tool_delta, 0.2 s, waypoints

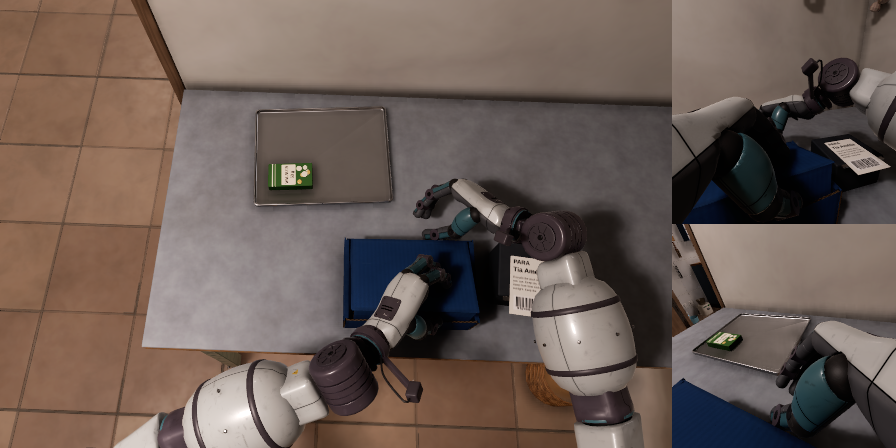R 190 976 374, -64 75 -13, -20 0 98, 25, tips 21 35 154, 30 80 155, 6 80 154. L 188 920 201, 62 77 17, -14 32 -94, 54, tips 21 -22 154, 30 -92 155, 6 -102 155. Base. Camera 1044, 1 94 35, 100 -1 0

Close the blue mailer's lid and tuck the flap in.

R499500500500500500501t501500499m500500500 L498506506485502488483t500496500i500500500m500506499 B500500500
